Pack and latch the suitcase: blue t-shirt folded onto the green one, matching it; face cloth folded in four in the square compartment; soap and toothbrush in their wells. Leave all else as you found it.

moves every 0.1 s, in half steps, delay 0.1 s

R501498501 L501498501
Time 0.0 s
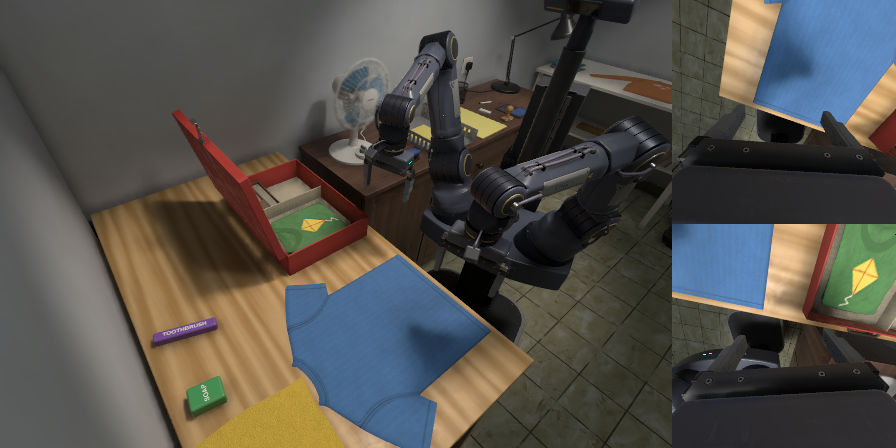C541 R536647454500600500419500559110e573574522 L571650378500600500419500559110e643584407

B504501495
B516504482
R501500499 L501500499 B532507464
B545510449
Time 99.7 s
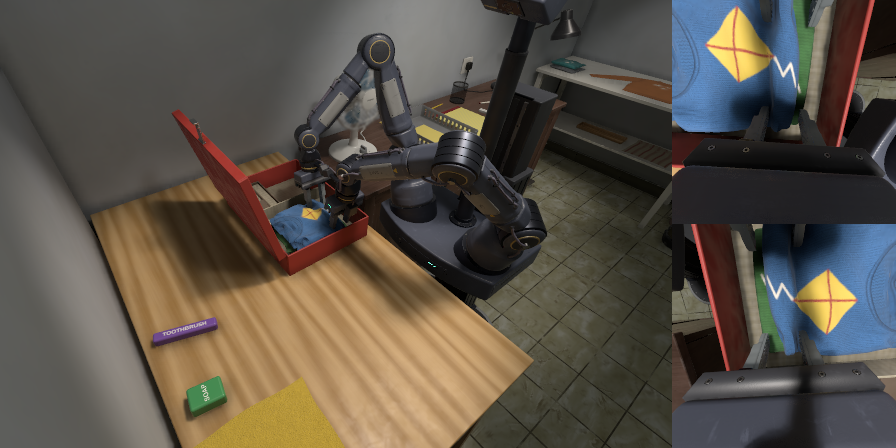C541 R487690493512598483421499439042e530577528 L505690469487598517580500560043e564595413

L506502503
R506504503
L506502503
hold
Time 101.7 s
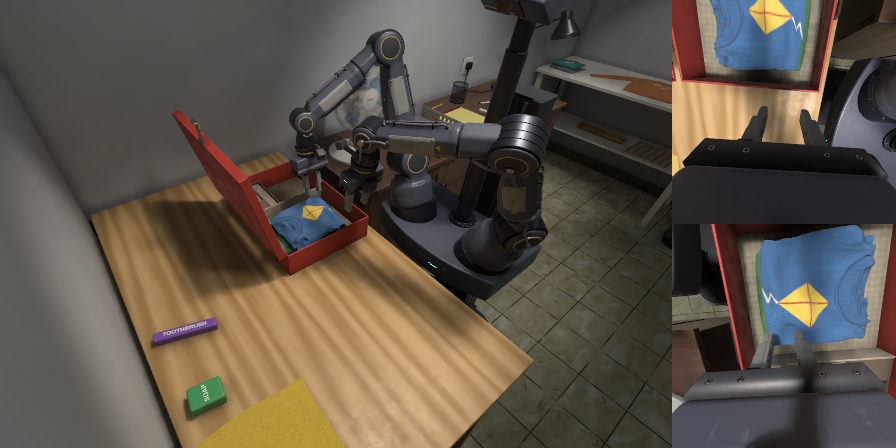C541 R485675491513598483420500440029e536575530 L516657450492599511580500560046e586582403

R503498500
hold
R504498490503500503500
R503500473506500505500
R502502456509500508500
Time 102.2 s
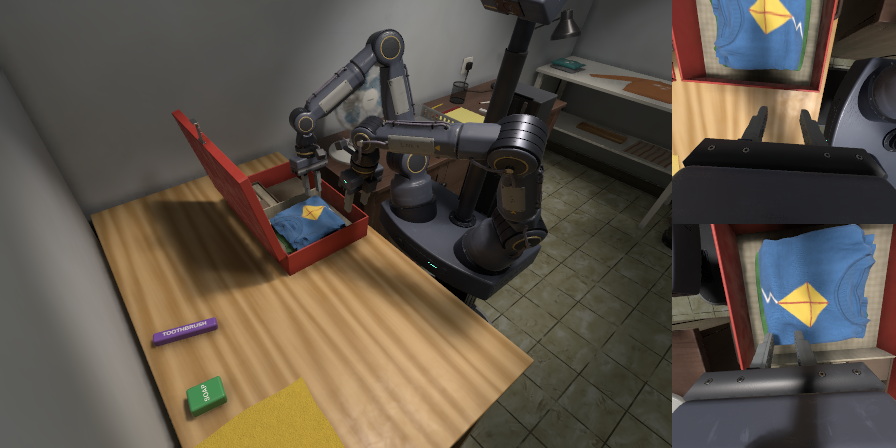C541 R485675490512598484420500440029e536575530 L516657450492599511580500560046e586582403

R502502448513500509500
R503504449515500511500
R502508453515500511500
R503520462512500508500
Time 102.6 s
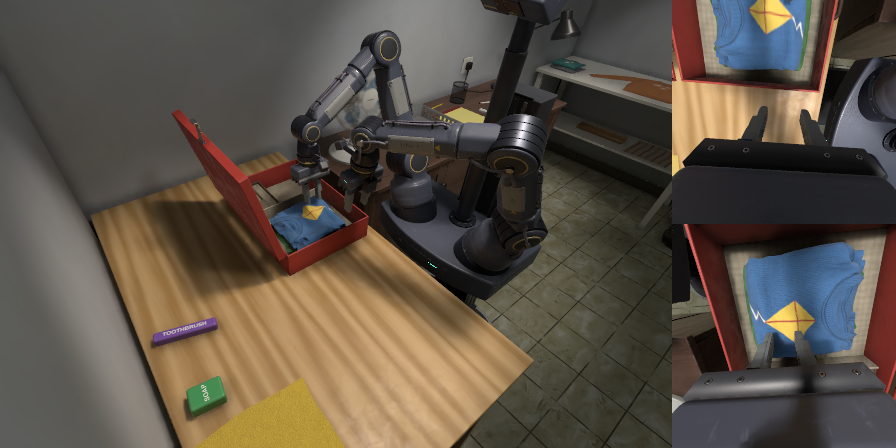C541 R485676480506600493420500440029e533576526 L516657450492599511580500560046e586582403

R501536469510500504500
R502544480509500502500
R501542490
R501530499
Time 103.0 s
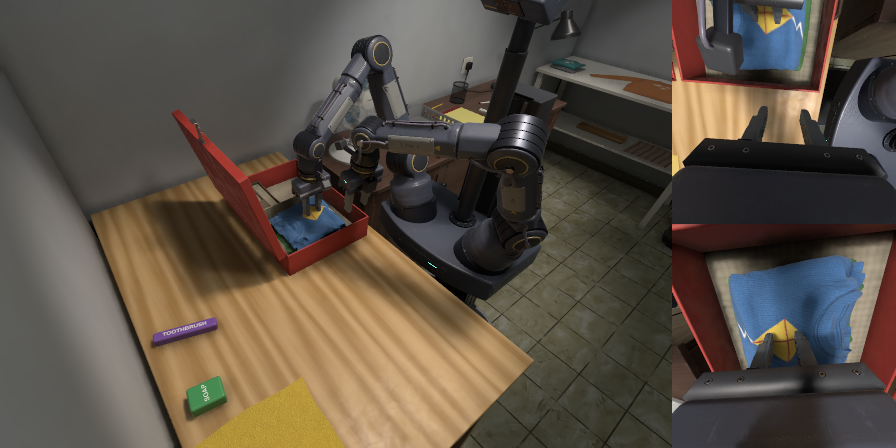C541 R485683473502600501420502440029e526578520 L516657450492599511580500560046e586582403

R501512501
hold
R503498500
hold
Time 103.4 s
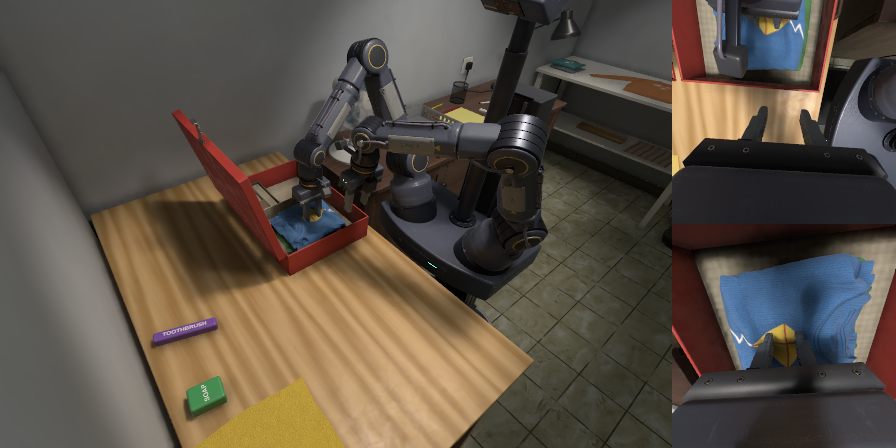C541 R485687473502600501420502440029e523578518 L516657450492599511580500560046e586582404

hold
hold
R501498501
hold
R501500501
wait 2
R503506500
R503510500
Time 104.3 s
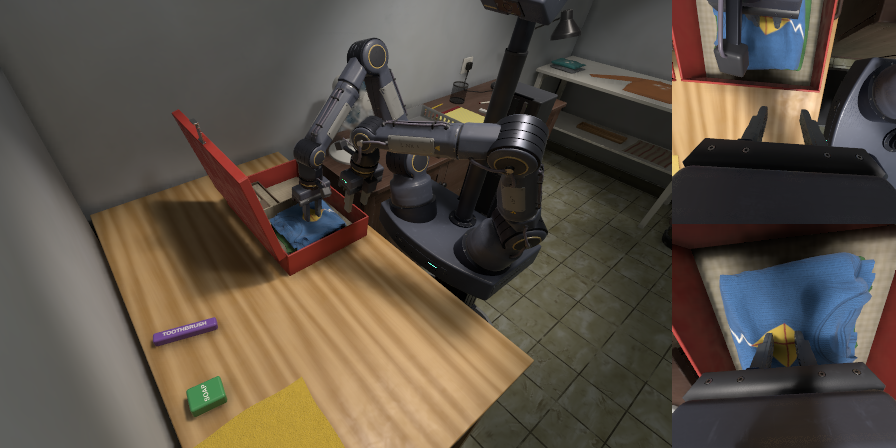C541 R485687473502600501420502440029e523578518 L516657450492599511580500560046e586582403

R503508500
hold
R501500501
hold
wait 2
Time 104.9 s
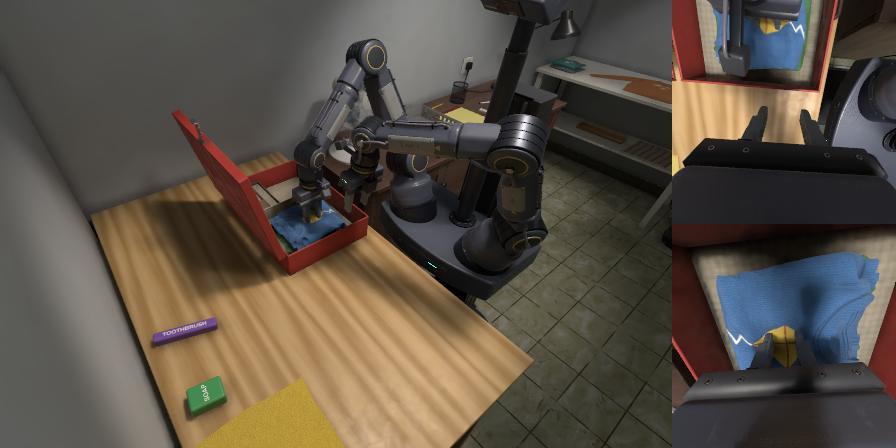C541 R484689473502600501420502440029e523579517 L516657450492599511580500560046e586582403

R503502500
R503504500
R503504500
hold
hold
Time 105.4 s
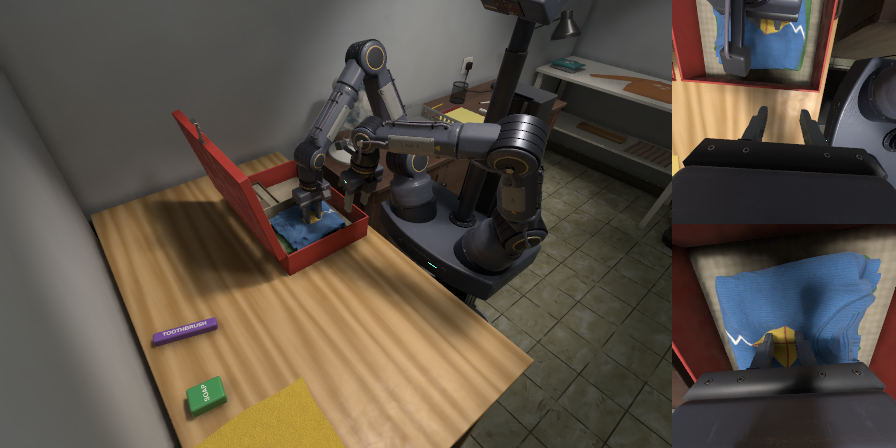C541 R485689473502600501420502440029e522579517 L516657450492599511580500560046e586582403

R503502500
R500504500
R500504500
hold
R503502500
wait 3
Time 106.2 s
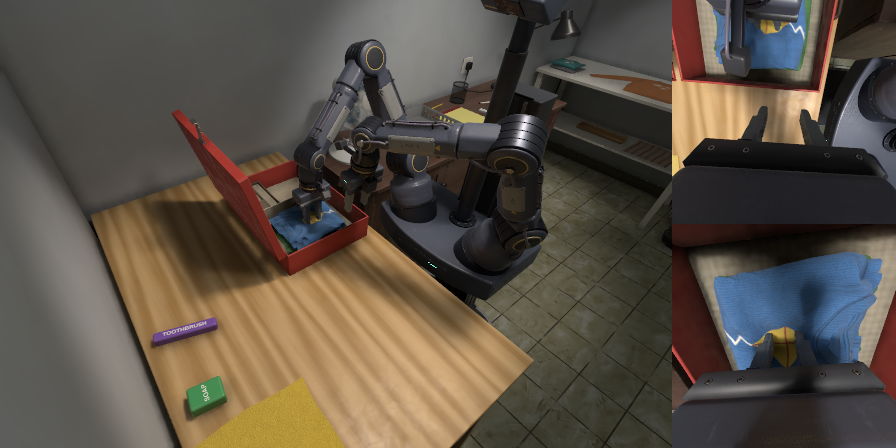C541 R485690473502600501420502440029e522579517 L516657450492599511580500560046e586582403

R501506501
hold
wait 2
R504504501500500500507
R507504504500500500514
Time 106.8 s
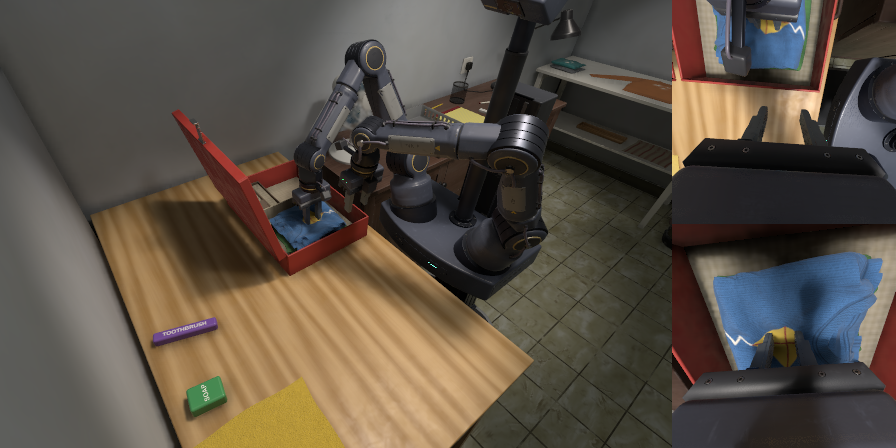C541 R484690473502600501420502440029e522579517 L516657450492599511580500560046e586582403

R510504507
R510504507500500500513
R510504507
R510504507500500500508
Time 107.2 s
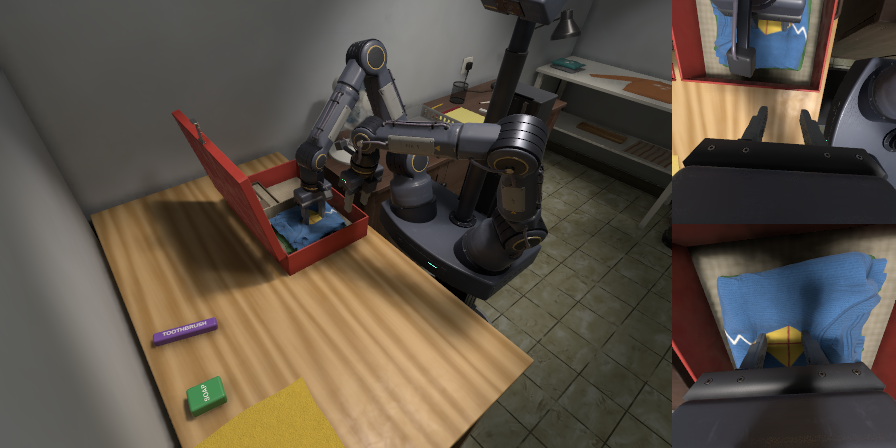C541 R486690474501600501420502440050e523579517 L516657450492599511580500560046e586582403

R512504508
R512504508501500499508
R512504508
R509504508500500500508
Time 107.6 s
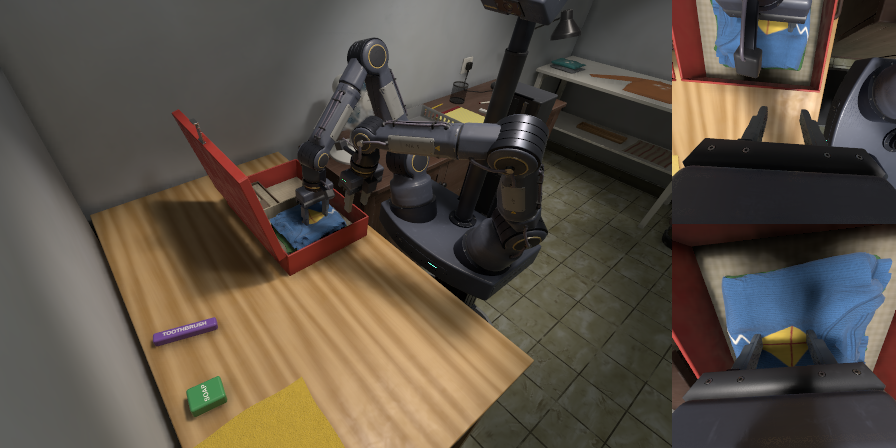C541 R487690475501600501420502440064e524578518 L516657450492599511580500560046e586582403

R510504509
R509504508500500500507
R510504507
R510502507501500499508
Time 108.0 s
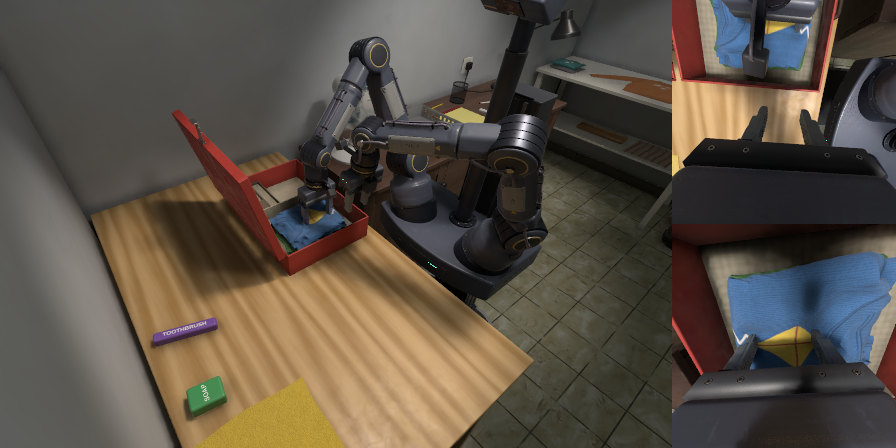C541 R488690476501600501420502440078e525578519 L516657450492599511580500560046e586582403

R509502508
R507502507500500500507
R510502507
R510502507500500500507
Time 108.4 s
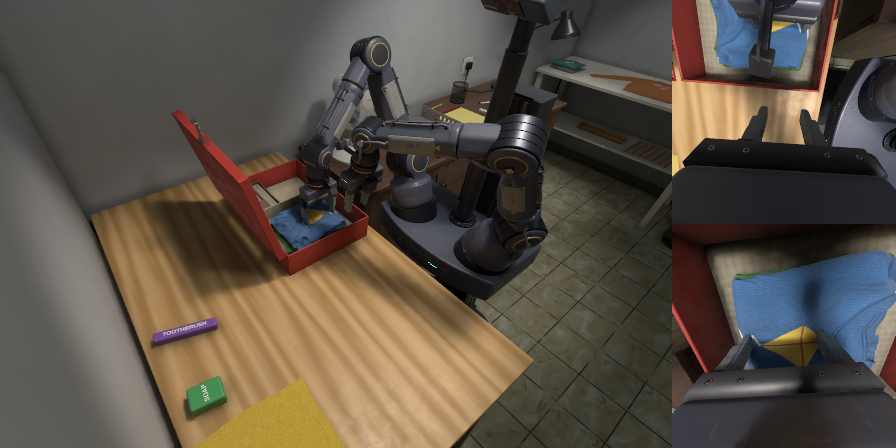C541 R490690477502600501420502440092e526578520 L516657450492599511580500560046e586582403

R510502507
R509502505
hold
hold
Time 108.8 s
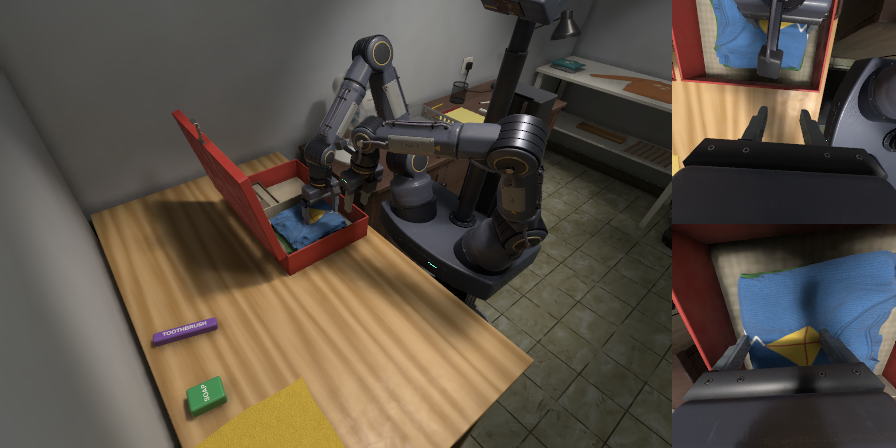C541 R491690478501600500420501439100e527577521 L516657450492599511580500560046e586582403

hold
R504490504
R506476503
R504462501
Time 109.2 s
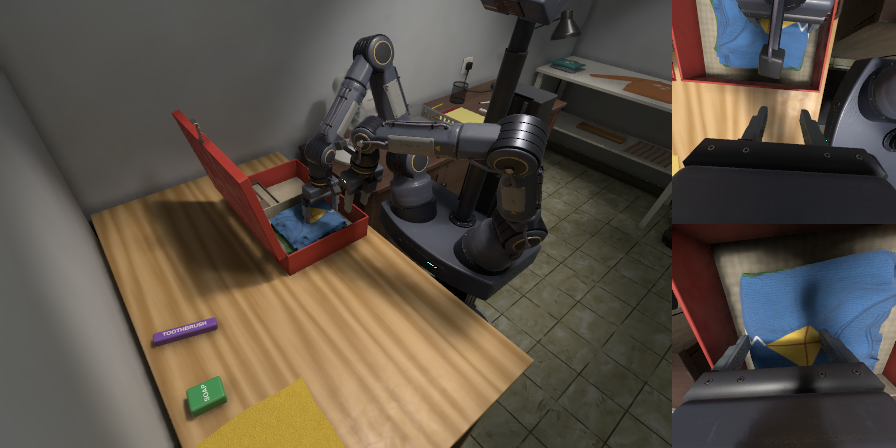C541 R491689479501600500420501440099e528577522 L516657450492599511580500560046e586582403

R503450500
R500440500
R501442499
R501464499
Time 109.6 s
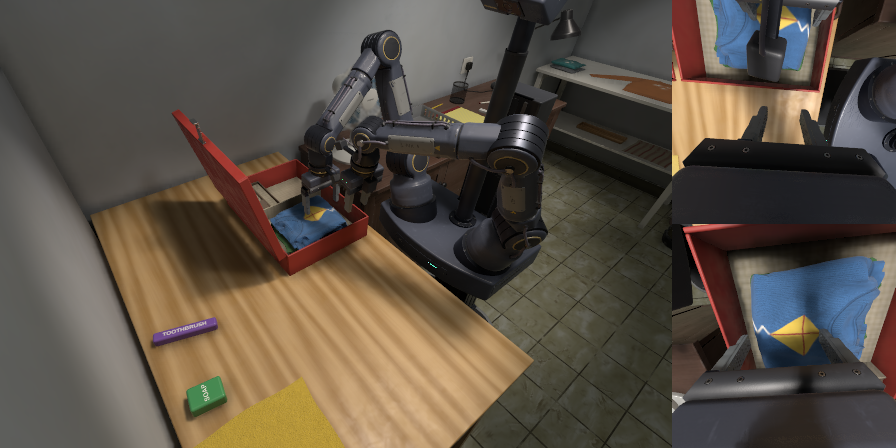C541 R491678479501600500420501440099e533575526 L516657450492599511580500560046e586582403

R503486500
hold
hold
R506484497501508501496 L513498480500494500500
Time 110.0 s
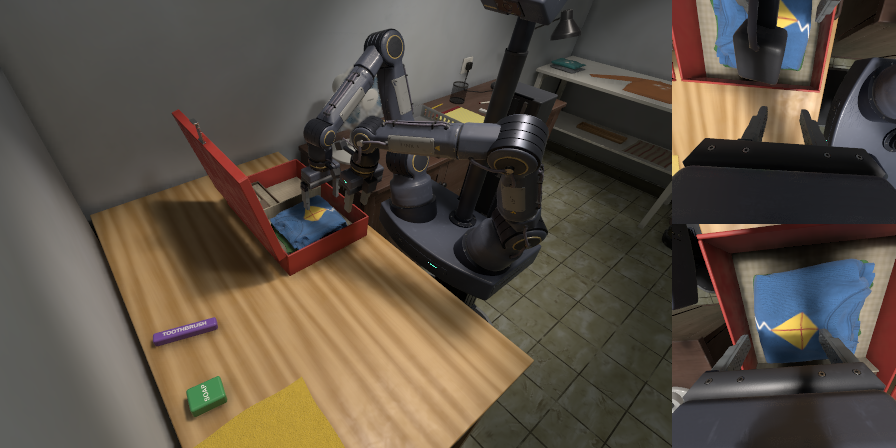C541 R491675478502600501420502439099e536575527 L516657450492599511580500560046e586582403

R508468494501514501490 L524498459499488501497
R511460488499518501500 L530498449499486501500
R512462487499520501484 L530500446500486500500
R513462482499520501500 L530500441500484500500
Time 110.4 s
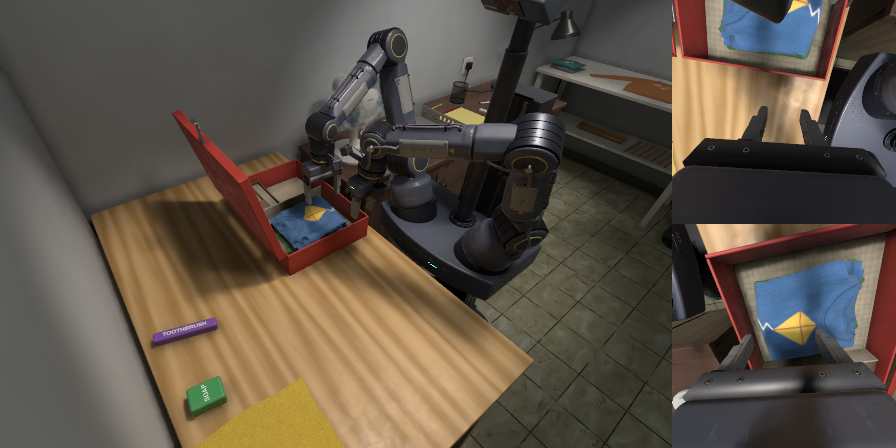C541 R493669477501600500414501448083e538575529 L520657442491599510575500567043e592580401

R516468477499522501494 L531498436497482500500
R519478471499524501500 L531498431497482500500
R521486465497524503494 L531500428499482499496
R526492451495526506500 L529500424499480499500
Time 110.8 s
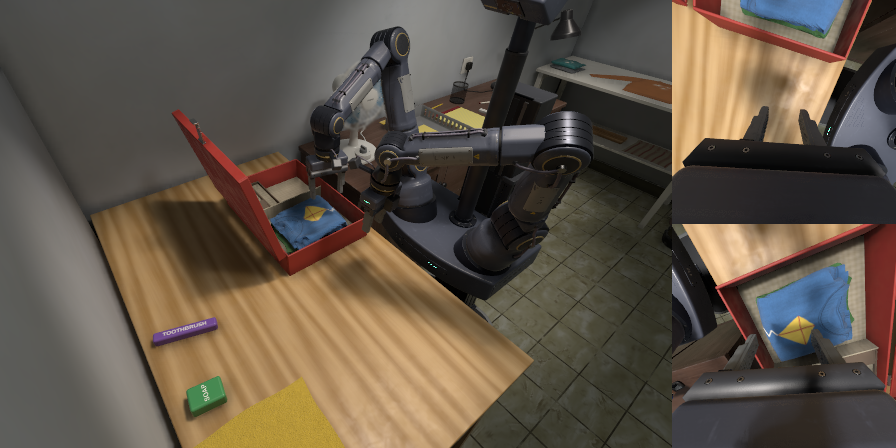C541 R496663472500600499407499463071e540574530 L526657428489599508565501576039e603578398

R531496439493526505494 L529498424497478500500
R536496425493526505500 L528498419497476500500
R537496412492528506494 L525500417497476500497
R538496402490530508500 L520500416499476501500
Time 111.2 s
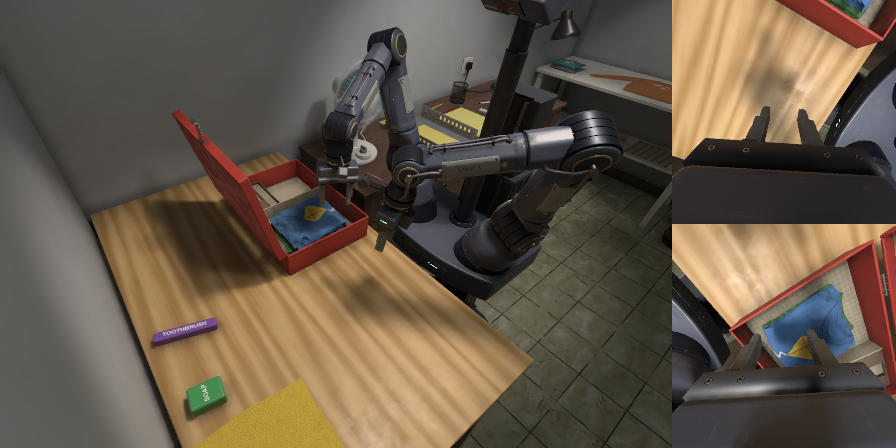C541 R503662457495600495402494483059e537574526 L532657410489599505552502586036e613577396

R538496396492530506493 L517498416499476501500
R532498394492530506500 L513498412497474503500
R525498396489532506496 L511502407497470506500
R514500402486532506500 L510506406498468509500
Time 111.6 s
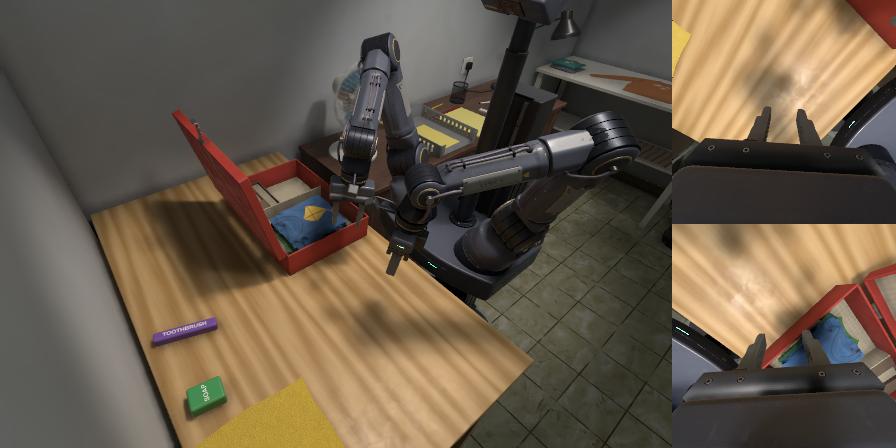C541 R510662435489599491401489505048e531575513 L535657392486599501535504594036e618577396

R507500403483530506500 L507508401496468510500
R499504404483528506500 L504512398496468510500
R494508400480528507495 L502514397496468510500
R490514396479528508500 L500518394498468511500
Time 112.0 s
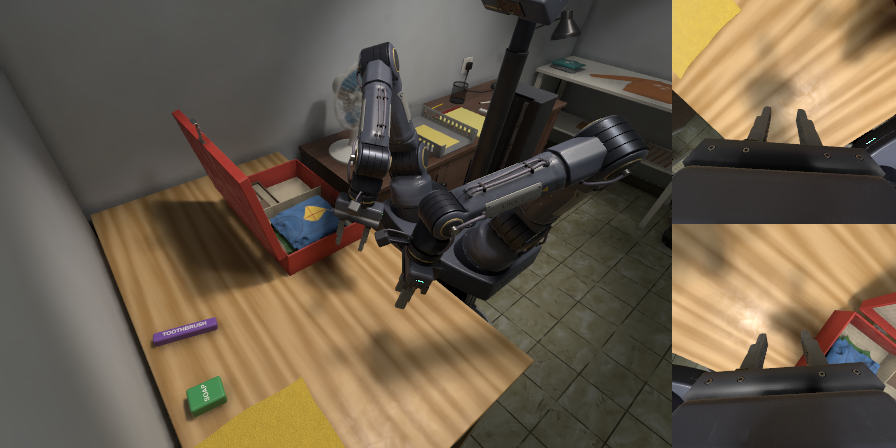C541 R511662413481597484405486528043e529576498 L537659370480598495511507599036e620577394

R484516396479526508500 L497520397498468511500
R480518395480526507500 L491522400496468510500
R477520398482526508496 L487522404496468510500
R472522404482526508500 L482524407496468510500e471526460
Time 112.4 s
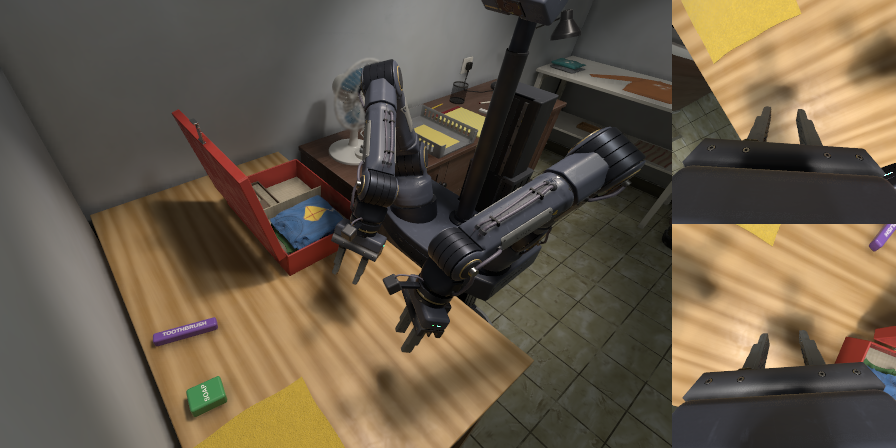C541 R507666391472593475413487548039e530581480 L535664347474596488487508599036e617580389

R469522409482526508500 L478524415498470509500e469530460
R465524411480526507500 L471526422498470509500
R465524417480524507497 L467526429496472510500
R461524427483520506500 L463524437498476511500
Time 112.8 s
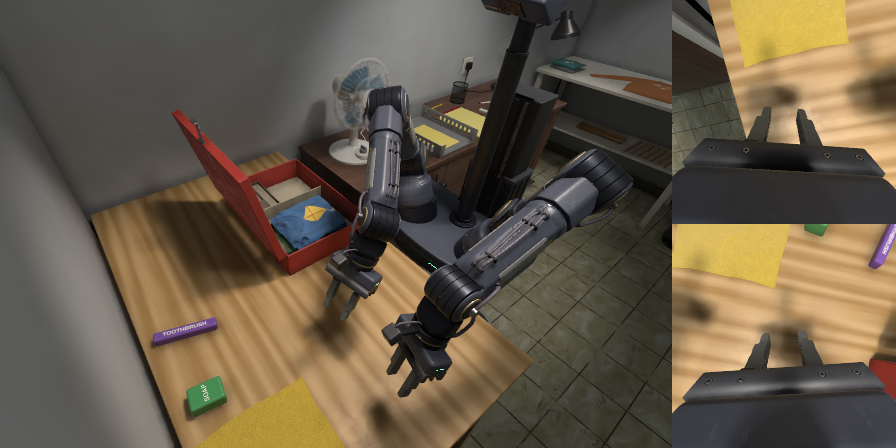C541 R501672370463588470425490565036e533590462 L530670329471594481464508593036e610586381

R463522434486516506500 L462524444499480510500
R465524438487512505500 L461528448499484510500
R466526442489510503500 L461532451499486510500
R465530446492508503500 L464534453500488508500
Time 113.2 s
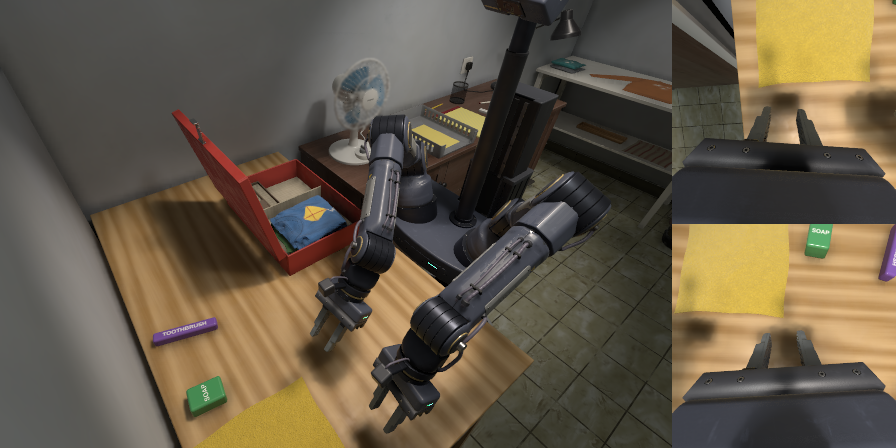C541 R493677355456583466433495574036e534601450 L522676316468592476451505587036e602594374

R468530449492508503500 L464536456500488508500
R470530453492506503500 L467534459499490507500
R471528457492506503500 L470532462499490507500
R473526462493506502500 L473530464499490507500
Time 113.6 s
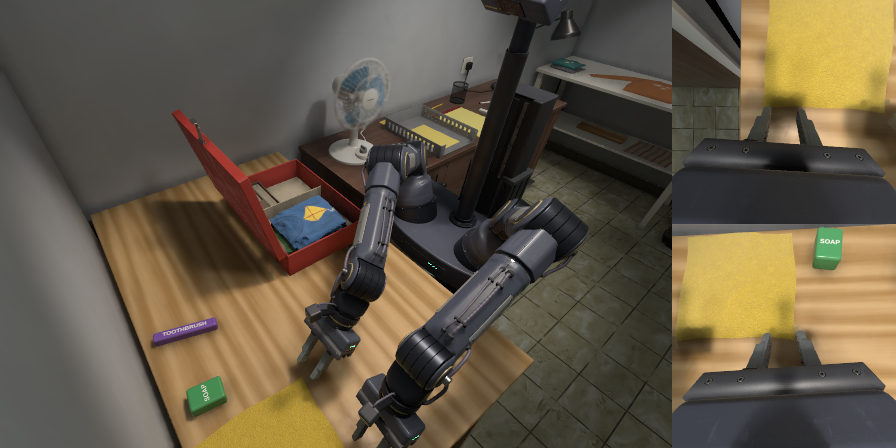C541 R487684344453581465437497578036e533616440 L515684306465590474444502583036e594603369

R476524467493504502500 L475528469499492507500
R485514481 L485516481499496504500
L496504496
R500496503
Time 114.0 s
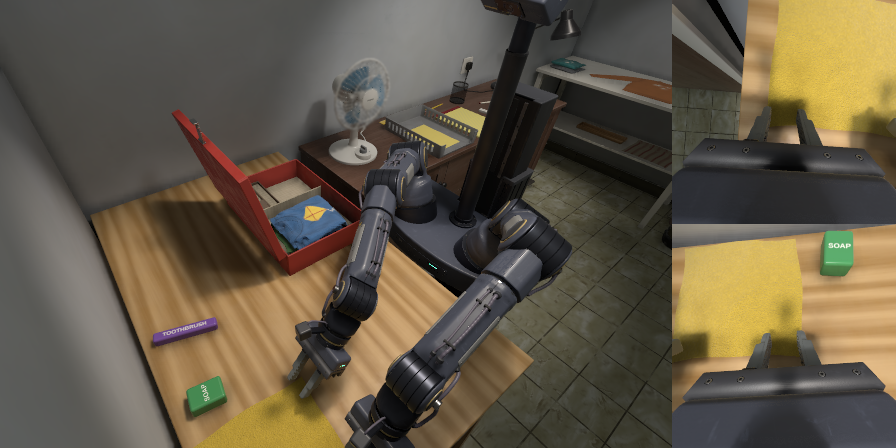C541 R482689338451579463439500580036e532629435 L510689300463589472440500580036e589611365

hold
hold
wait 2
R500498506 L499496504
R499496507 L497496506
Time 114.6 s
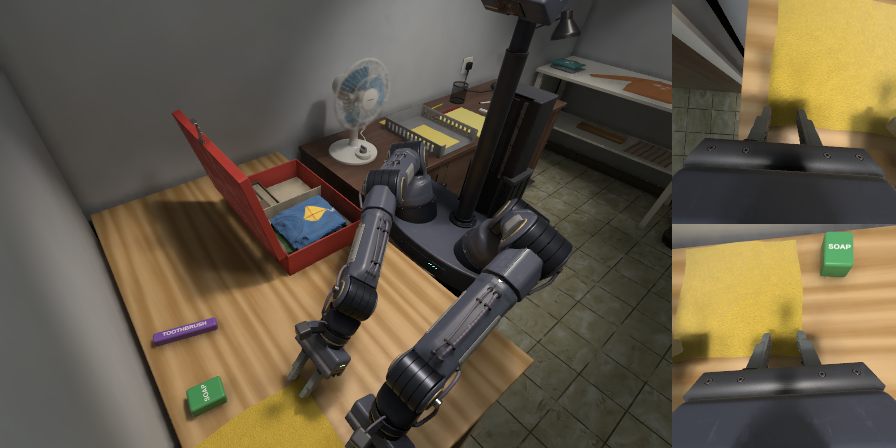C541 R482688338451579463439500579036e532629435 L510689301463588472440500580036e589611365

hold
hold
R502500504
hold
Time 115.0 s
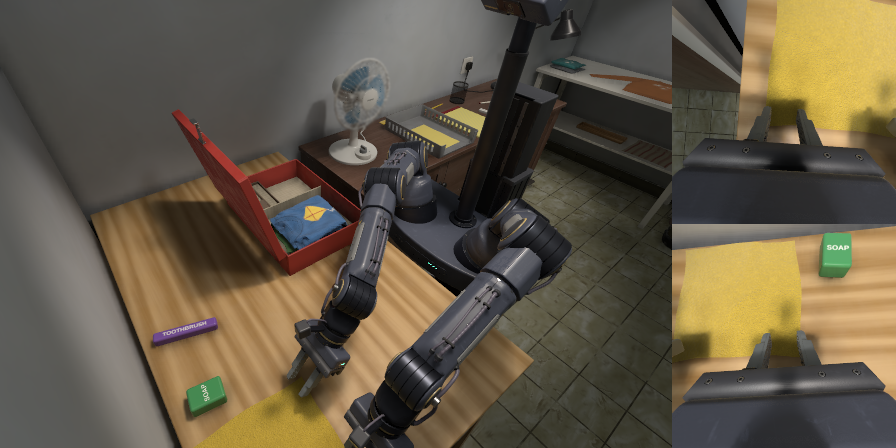C541 R482688338451579463439500579036e532628435 L510689301463588472440500580036e589611366

R503504503 L501504501
R503516500 L500516503
R503526500 L500526503
R501526501 L500526503
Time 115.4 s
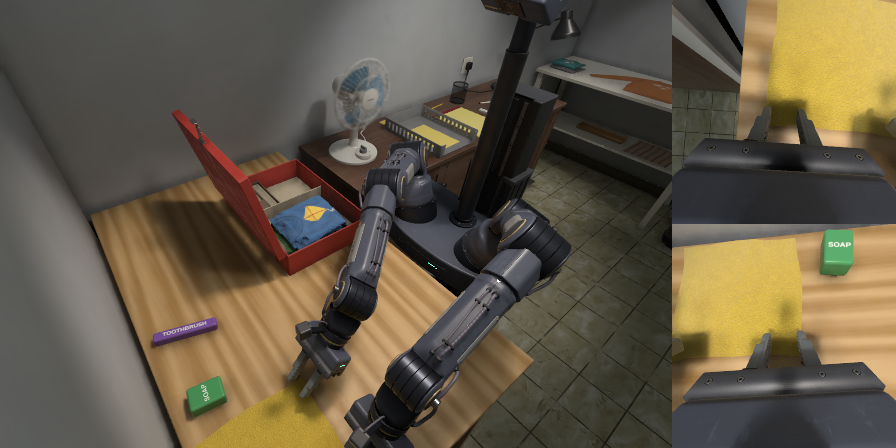C541 R483690338451579463439500579036e532629435 L510691301463588472440500580036e589611365

R502524504 L503522503
R502520504 L500518503
R500512503 L500512503
hold
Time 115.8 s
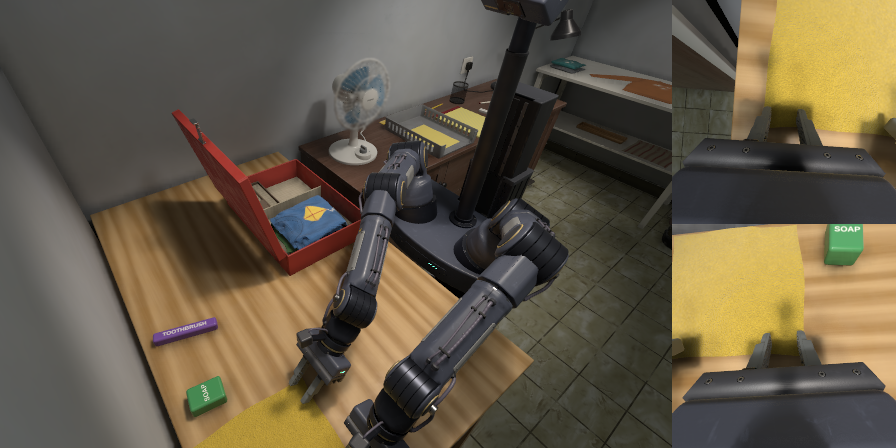C541 R483696338451579463439500579036e532632434 L510696301463588472440500580036e588613364

R500498503
hold
L500498503
R502500504 L500500503
R502504504 L500504503
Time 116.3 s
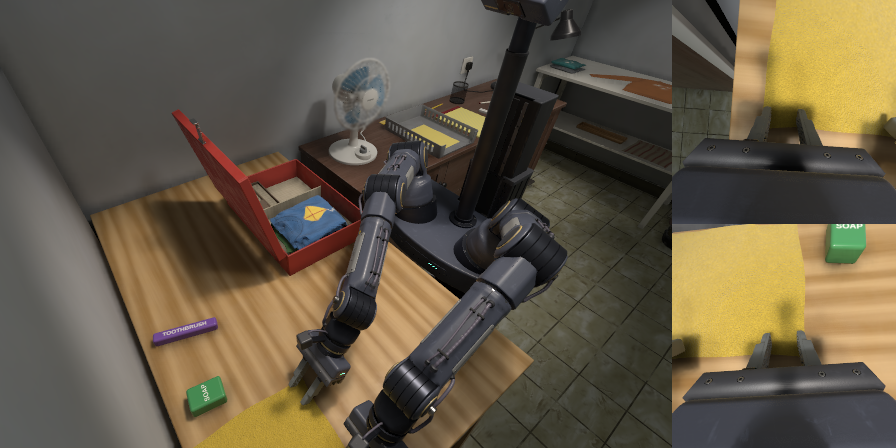C541 R483696338451579463439500579036e532632434 L510697301463588472440500580036e588614364

R500506503 L500506503
hold
hold
R508502510 L509502508
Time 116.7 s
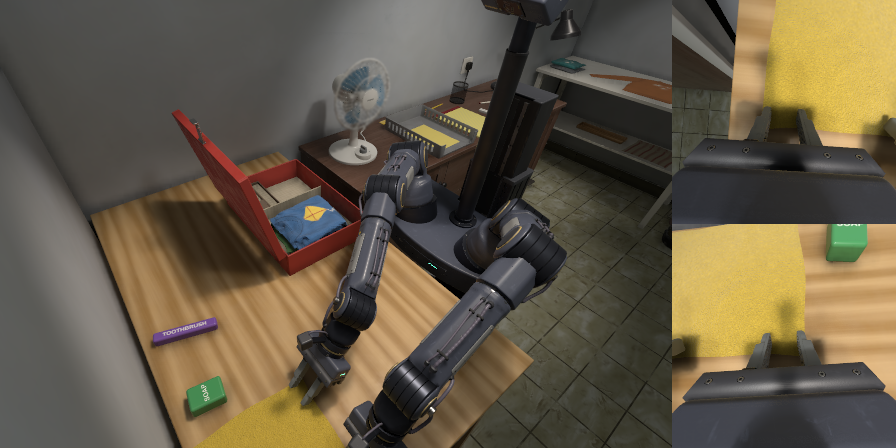C541 R483697338451579463439500579036e532633434 L510698301463588472440500580036e588614364

R516502515501500499500 L516504515501500499500
R521502519503502497500 L522504517503500497500
R522502520504500496500 L523504519
R524504522503500494500 L524504522503500497500
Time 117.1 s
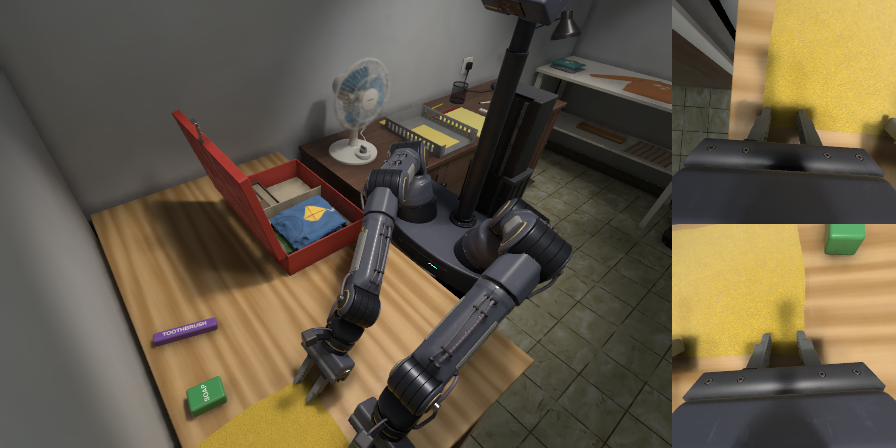C541 R485697340451580464440500580036e533629434 L513698303463589472440500580036e589612365

R527504524503500494500 L527504524504500496500
R527502527504500496500 L528504526
R528502528505500494500 L530502527504500496500
R528504528505500494500 L531504528
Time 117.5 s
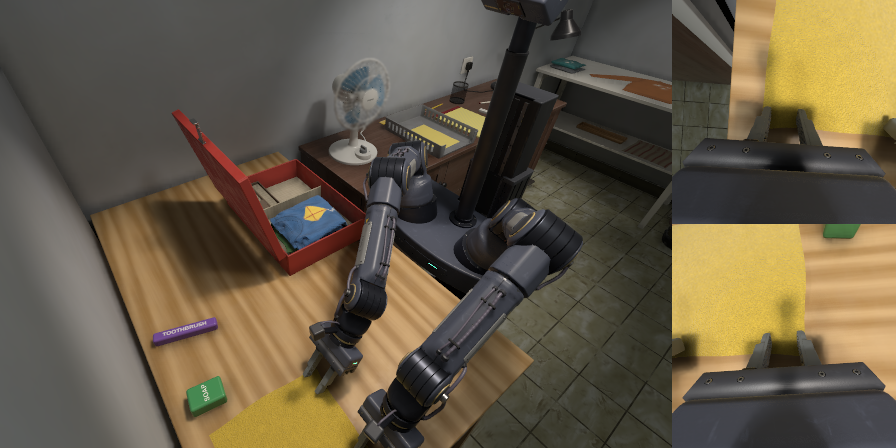C541 R490697345454582465439500579036e534622437 L518698308464590474440500580036e592608366

R531504531505500494500 L531504531503500494500
R531502531505500494500e499476513 L533504533503500494500
R533504533504502493500e498476514 L534502534504500496500
R534504534504502493500 L534502534504500496500
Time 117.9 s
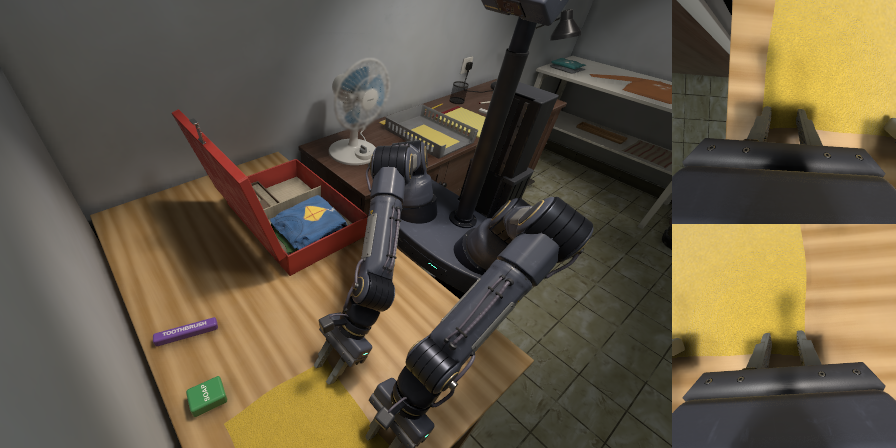C541 R497697350457584468439500580036e535616439 L524698313467591475440500580036e595603368

R536502535505500494500 L536504535504498496500
R534504537507500493500 L536504535505500494500
R536504538507500493500 L537502537505500494500
R537504539505500491500 L537502539504500496500
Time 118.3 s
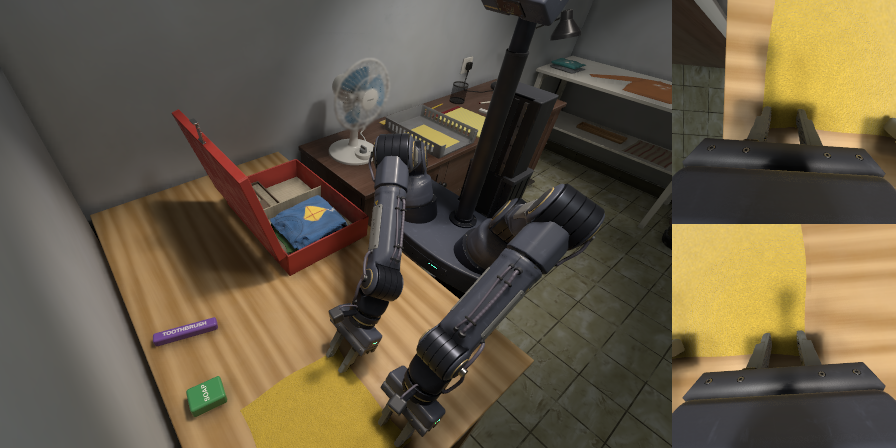C541 R503698357461587471440500580036e537610442 L531698320470593477440500580036e599598371

R537504539505500491500 L539502541503500494500
R537504542507500493500 L537502539504500493500
R537504542505500494500 L537502539505500494500
R537504542507500493500 L537502542504500496500
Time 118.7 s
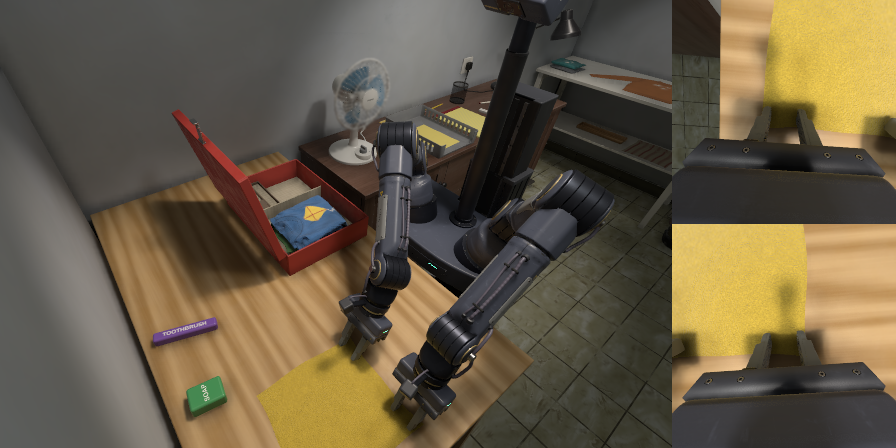C541 R511698365465590473439500580036e538604446 L538698328473594479440500580036e603593375

R537504542507500493500 L539502544504500496500
R536504544507500493500 L539502544504500496500
R537502545505500491500 L539502544505500494500
R537504545505500491500 L537502542504500493500
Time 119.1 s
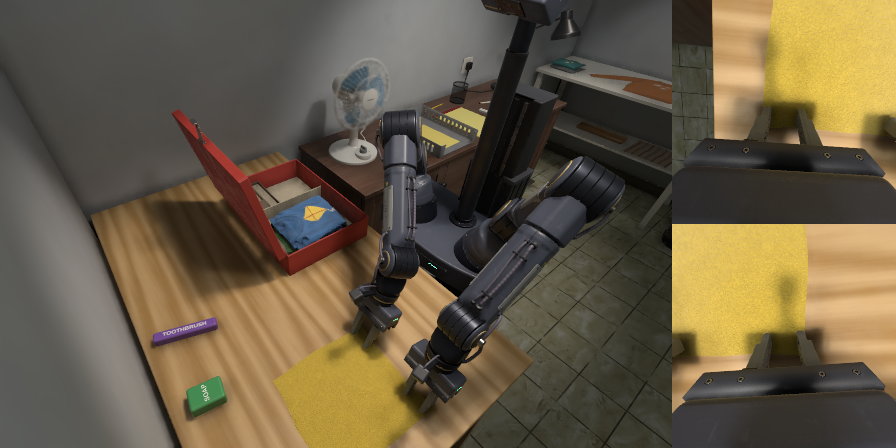C541 R518698373470592477439500579036e540599450 L546698336475595482440500580036e607589378

R536504544507502493500 L536502544503500494500
R536504544507502493500 L536502544504500496500
R536504544507500493500 L537502542505500494500
R534504542505500494500 L536502541
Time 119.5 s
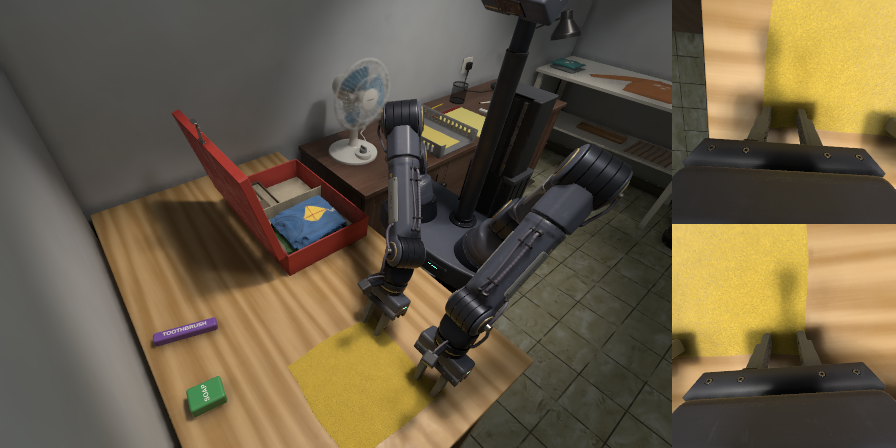C541 R526698381474595480440500580036e541594454 L553698344479596484440500580036e611585383

R533502541505500494500 L533502541504500496500
R533502541505500494500 L533502541504500496500
R531504540504500493500 L531502540503500494500
R530504538504500493500 L531502540503500494500
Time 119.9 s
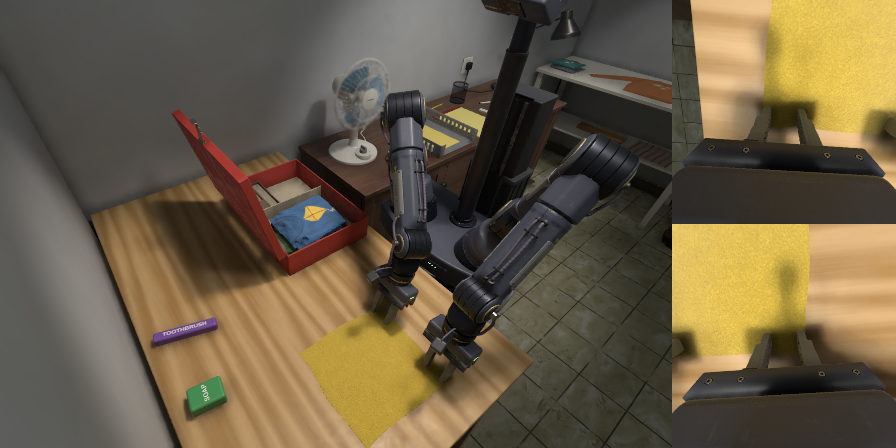C541 R532698389478596483440500580036e542591457 L560698352482597486440500580036e614582386

R529504540505500494500 L530502538504500496500
R527504538505500494500e492492512 L527502536504500496500
R527504536505500494500 L527502536504500496500
R523502534505500494500 L526502534
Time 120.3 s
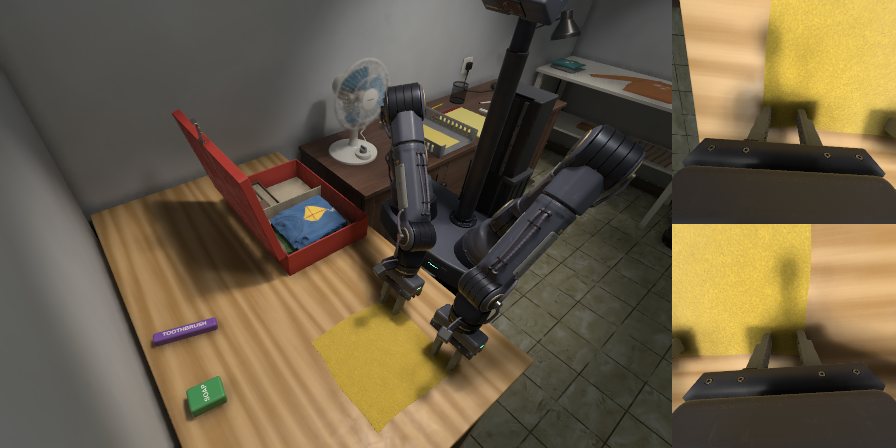C541 R538698396482597486440500580036e542588461 L565698359485598488440500580036e617580390

R526502534505500494500 L525502531503500497500
R523502532504500496500 L524502530
R521502530504500496500 L523502532503500497500
R520502529504500496500 L521502530504500496500
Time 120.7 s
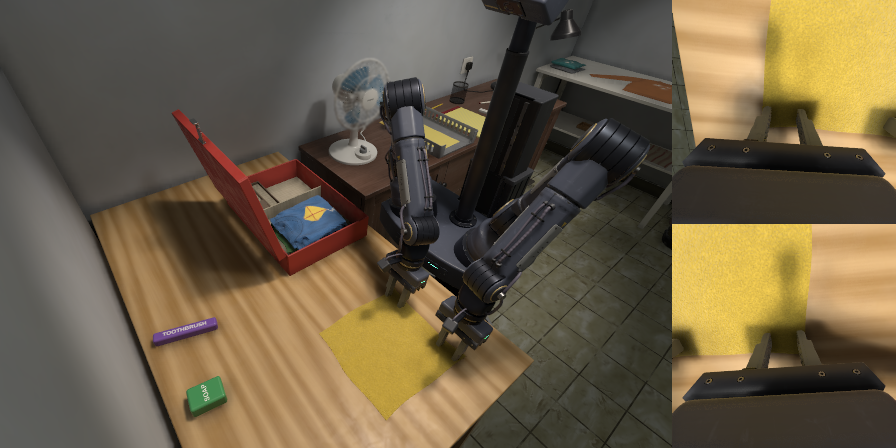C541 R543698402485598489439500580036e542586463 L570698365486598490440500580036e620578392

R518502527 L520502526
R518502525503500497500 L517502523
R515502522503500497500 L516502520500500497500
R508502515 L511502515
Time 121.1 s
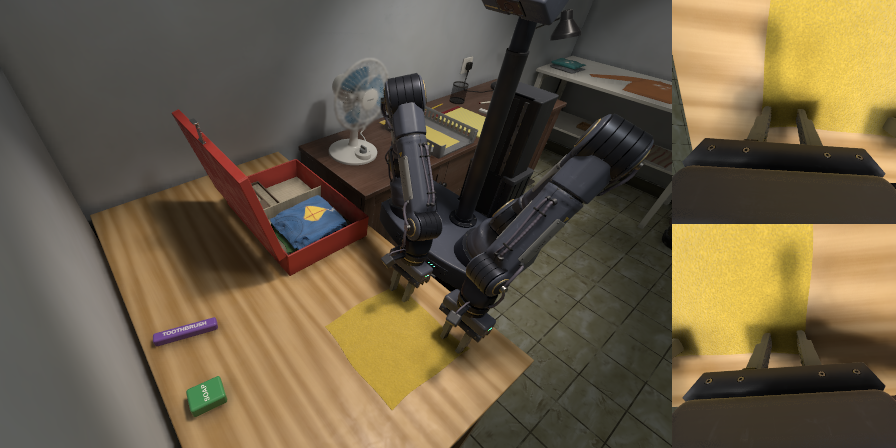C541 R546698407488599491439500580036e542584466 L574698370488599491440500580036e622577394

R503502508 L506502508501500499500
hold
hold
R500488503 L500486503
